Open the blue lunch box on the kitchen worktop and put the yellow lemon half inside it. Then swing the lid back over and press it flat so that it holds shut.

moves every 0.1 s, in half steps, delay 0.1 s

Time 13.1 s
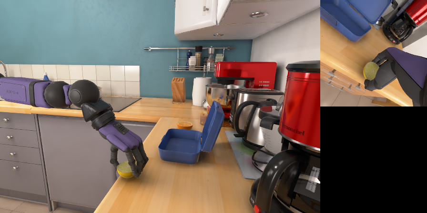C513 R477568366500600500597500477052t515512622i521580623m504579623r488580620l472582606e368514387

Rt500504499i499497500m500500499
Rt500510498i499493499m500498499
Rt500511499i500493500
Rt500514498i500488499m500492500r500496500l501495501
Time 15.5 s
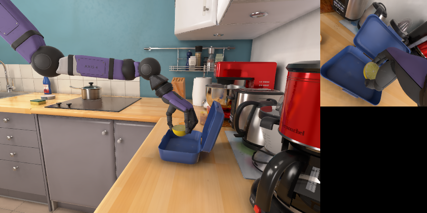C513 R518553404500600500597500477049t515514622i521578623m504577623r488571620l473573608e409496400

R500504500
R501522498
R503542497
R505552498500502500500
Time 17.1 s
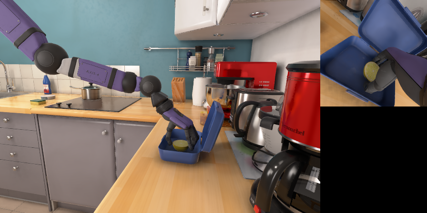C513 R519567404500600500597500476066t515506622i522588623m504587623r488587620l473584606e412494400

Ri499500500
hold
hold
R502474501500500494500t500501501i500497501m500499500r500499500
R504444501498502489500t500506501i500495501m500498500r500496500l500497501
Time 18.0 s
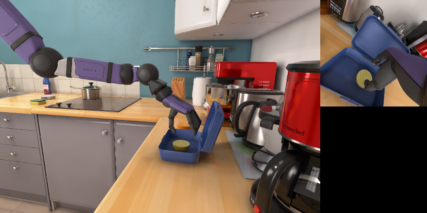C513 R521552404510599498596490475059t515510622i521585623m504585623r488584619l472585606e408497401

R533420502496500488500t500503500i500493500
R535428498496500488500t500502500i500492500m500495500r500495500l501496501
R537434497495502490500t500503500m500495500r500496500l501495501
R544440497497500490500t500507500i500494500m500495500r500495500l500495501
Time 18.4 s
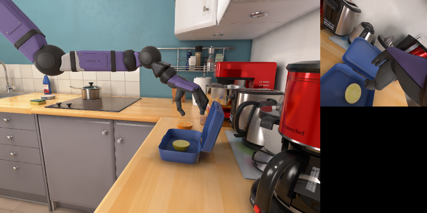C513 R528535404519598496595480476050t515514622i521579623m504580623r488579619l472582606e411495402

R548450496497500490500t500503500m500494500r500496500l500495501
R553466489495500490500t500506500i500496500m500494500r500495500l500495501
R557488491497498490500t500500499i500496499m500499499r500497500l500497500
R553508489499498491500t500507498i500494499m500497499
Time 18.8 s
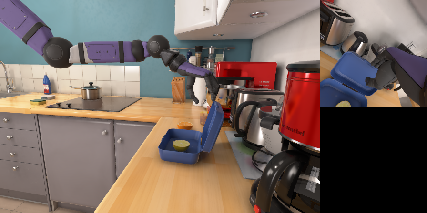C513 R539525403526596493593473476038t515519622i521572623m504573623r488573619l472575608e418488403

R532512493t499500500i500499500m500499500
Rt500505500i500498500m500498500
Rt501509498i500496499m500497499
Rt500501500i500501500m499500500
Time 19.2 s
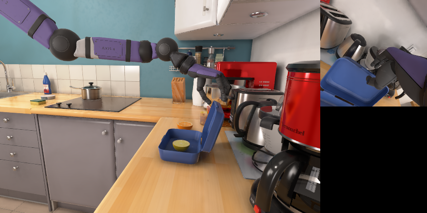C513 R546526401530595493592470477032t515523622i521569623m504571623r488572619l472574608e423484402

R500502500i500504501m500501501
R497510501500498500500i500505501
R494516504
R492518504
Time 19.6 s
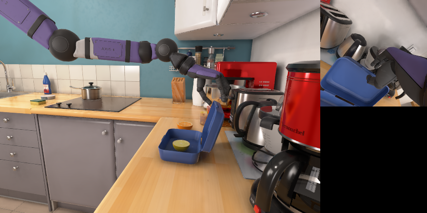C513 R546527402530595493592469477031t515524621i521571623m504571623r488572619l472574608e423484402

R492516504
R482510504499500496500
R468500507497500490500
R454496511495500485500
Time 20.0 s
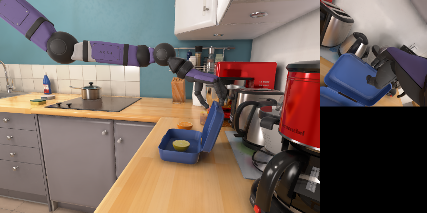C513 R544529402531595493592468478032t515524621i521571623m504571623r488572619l472574608e420487402

R444496514495500479500
R434502516494500475500
R430508517492500469500
R432514518492500465500
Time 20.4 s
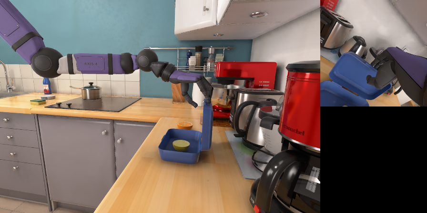C513 R533529405544589490587455479032t515524621i521571623m504571623r488572619l472574608e405499402

R432520516492500465500
R439524514490500462500
R446528512490500462500
R451534512490500462500
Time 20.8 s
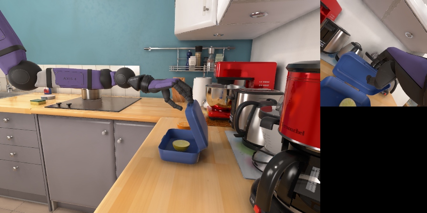C513 R519531408565574484572433483032t515524621i521571623m504571623r488572619l472574608e387508401

R454538511492500463500t500499501i500501500m500501500r500501500l500501500
R458546510495500473500
R464552506497500486500t500497500i500503499m500503499r500503500l500503500
R471556504499500497500i500503500m500503500r500503500l500503500
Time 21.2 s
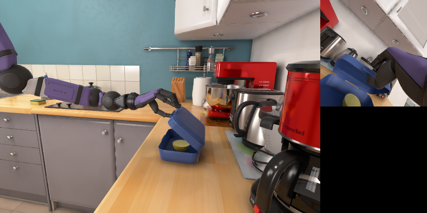C513 R510539410581555481554417487034t515523622i521572623m504572623r488572619l472574608e379511401

R475558506500500506500
R481556506502500511500t500497500i500504500m500504500r500504500l500504499
R486552503504500512500t500497500
R489546502504500512500t500495500i500504500m500505500r500505500l500505499
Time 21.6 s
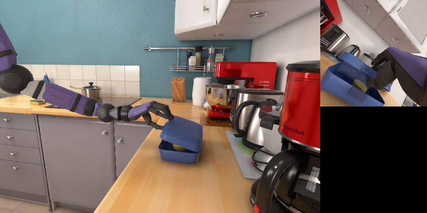C513 R504551411580557481555418487041t515519622i521576623m504575623r488576619l472578607e379511402

R490540503502500511500t500496500
R495534502501500509500
R497532501t500499500
R500520500501500503500t500501500
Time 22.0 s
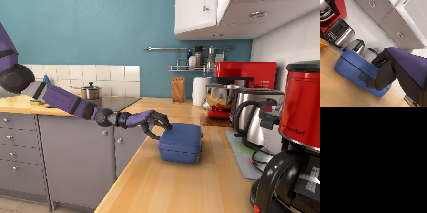C513 R502560412575563482562422486050t515514622i521580623m504580623r488580619l472582606e380510403

Rt500501500
Rm500497500
Ri501496500m500495500r500499500
R499508497t500498500i501497500m500497500r500501500l500501500
R499494497m500496499
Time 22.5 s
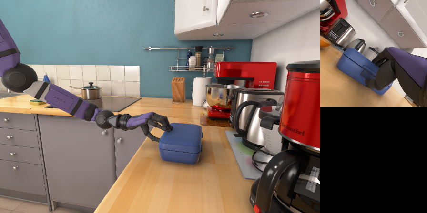C513 R502561412576563482561422485053t515515622i521583623m504583623r488581619l472582606e381510404

R498480499t500496500i500499500m500499499r500504500l500504499
R491470501m500500499l500503499
R486464503t500496500i500504500m500505500r500504500l500504499
R472458507t500496500i500506500m500506501r500504500l500503499
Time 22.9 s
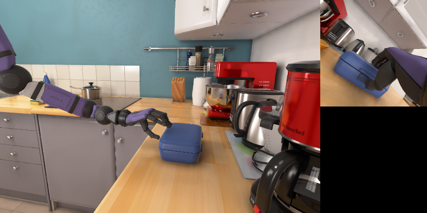C513 R501557412575564482562423485056t515511622i521582623m504582622r488585619l472586605e378511402

R462448510
R458446510t500495500i500505499m500505500r500504500l500504499
R461448509m500504500r500504500
R472458507t500494500i500505499m500506500r500505500l500505498
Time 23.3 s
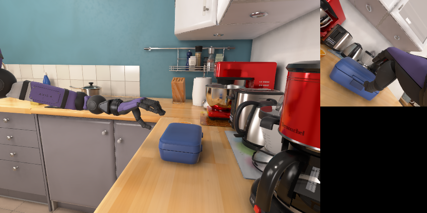C513 R493546414574564482563423485067t515506622i521589623m504589623r487590619l472590604e368514398

R482472504m500504500r500504500
R493486502l500502499
R497496501
hold
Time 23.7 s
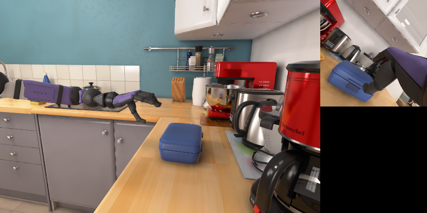C513 R490541415575564482562423485076t515502622i521593622m504594623r487594619l472594602e363514395

hold
hold
hold
hold
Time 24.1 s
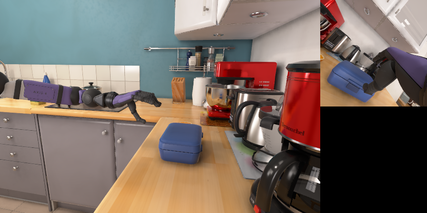C513 R490541415575564482562423485077t515502622i521593622m504594623r487594619l472594602e363514395

hold
hold
hold
hold
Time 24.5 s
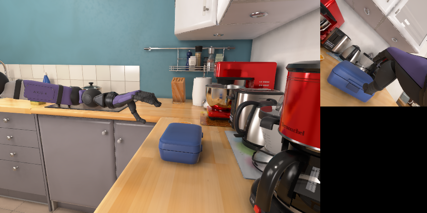C513 R490541415575564482562423485077t515502622i521593622m504594623r487594619l472594602e363514395

done
